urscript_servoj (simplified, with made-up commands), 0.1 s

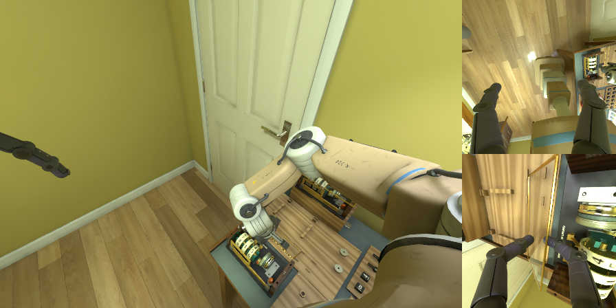R joints 71 21 -123 93 -77 -32 70, 311 -340 66, 9 -44 -90, -19 88 -45, 15, tips 0 -17 145, 0 15 145. L joints 148 3 -132 80 -68 63 -113, 401 160 530, 0 0 -100, 0 -100 0, 126, tips 0 75 146, 0 -74 147. Torso joints 667. Base. Head -30 40. Camera 90 -43 737, 66 -38 -65, -50 -87 0
right: servoj([1.2380, 0.3707, -2.1496, 1.6291, -1.3443, -0.5568, 1.2232])
right: rq_move(225)
right: set_thumb([0.000, -0.017, 0.145])
right: set_index([0.000, 0.015, 0.145])
left: servoj([2.5791, 0.0485, -2.3085, 1.3931, -1.1818, 1.0934, -1.9739])
left: rq_move(0)
left: set_thumb([0.000, 0.075, 0.146])
left: set_index([0.000, -0.074, 0.147])
set_torso([0.667])
set_base([0.000, 0.000, 0.0000])
set_head([-0.5195, 0.7003])

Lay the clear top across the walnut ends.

right: servoj([1.2281, 0.2073, -2.2434, 1.5406, -1.4428, -0.5161, 1.3765])
right: rq_move(215)
right: set_thumb([0.000, -0.015, 0.146])
right: set_index([0.000, 0.021, 0.147])
left: servoj([2.5777, 0.0513, -2.3054, 1.3966, -1.1816, 1.0896, -1.9710])
set_base([0.000, 0.000, 0.0002])
set_head([-0.5176, 0.6998])
